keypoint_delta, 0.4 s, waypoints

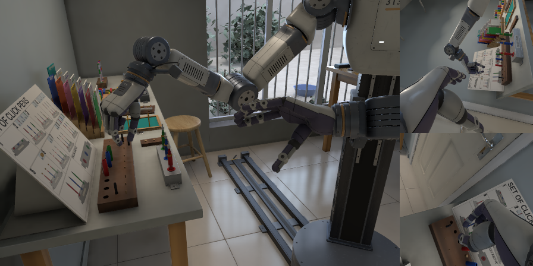R -194 286 655, -9 99 6, -64 -1 -76, 6, tips 15 32 124, 15 62 125, 7 44 74, -10 40 66, -22 39 59. L 105 245 519, -83 52 -19, 47 49 -74, 96, tips 15 12 123, 21 -106 124, 4 -106 125, -13 -107 122, -28 -104 102. Base. Camera 453, -1 39 92, 100 4 0

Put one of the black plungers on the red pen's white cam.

R456563480526500488516501485t500501500i500500500m500500500l501500500 L500500500500500500500500500 B500500500
